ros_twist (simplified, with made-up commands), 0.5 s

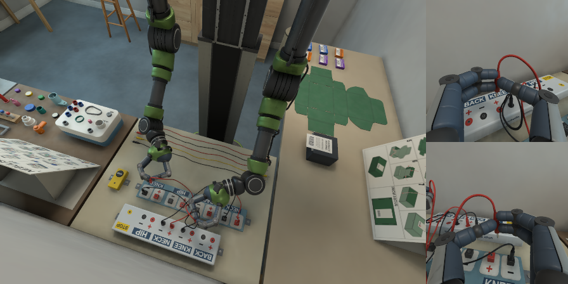R 484 -118 142, 99 12 3, 11 -98 16, 0, tips 0 -9 126, 12 7 130, -12 8 130. L 569 79 152, 93 -37 0, -36 -92 -15, 0, tips 0 9 126, 12 -8 130, -12 -8 130. Base. Camera 664 124 810, -52 -10 -85, -28 96 6

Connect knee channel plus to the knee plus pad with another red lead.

right_twist: {linear: {x: 0.035, y: 0.003, z: -0.038}, angular: {x: 0.10, y: 0.12, z: -0.17}}
right_gripper: {position: 0.000}
right_thumb: {thumb_x: 0.000, thumb_y: 0.000, thumb_z: 0.000}
right_index: {index_x: 0.000, index_y: 0.000, index_z: 0.000}
right_middle: {middle_x: 0.000, middle_y: 0.000, middle_z: 0.000}
left_twist: {linear: {x: 0.033, y: -0.009, z: -0.034}, angular: {x: -0.13, y: 0.11, z: 0.14}}
left_gripper: {position: 0.000}
left_thumb: {thumb_x: 0.000, thumb_y: 0.000, thumb_z: 0.000}
left_index: {index_x: 0.000, index_y: 0.000, index_z: 0.000}
left_middle: {middle_x: 0.000, middle_y: 0.000, middle_z: 0.000}
cmd_vel: {linear: {x: 0.000, y: 0.000}, angular: {z: 0.000}}
